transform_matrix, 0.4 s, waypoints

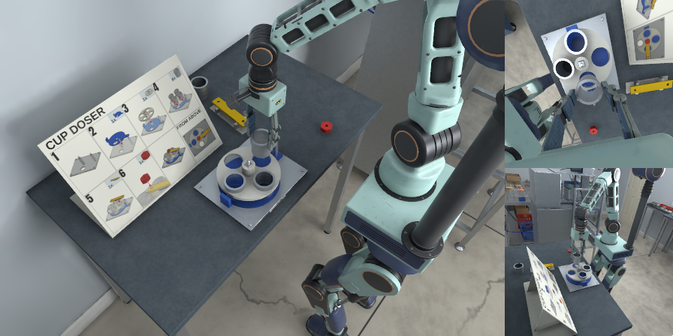R 375 137 163, 1 -1 -100, 100 -4 1, 58. Base. Camera -51 682 959, 38 -45 -81, -77 -64 0
matrix: 0.037 0.999 0.009 0.375 0.999 -0.037 -0.013 0.137 -0.013 0.009 -1.000 0.163; gripper: 0.058
base: 0.000 0.000 0.000

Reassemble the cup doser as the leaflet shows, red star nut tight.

matrix: 0.010 1.000 0.005 0.374 1.000 -0.010 -0.008 0.136 -0.008 0.006 -1.000 0.145; gripper: 0.048
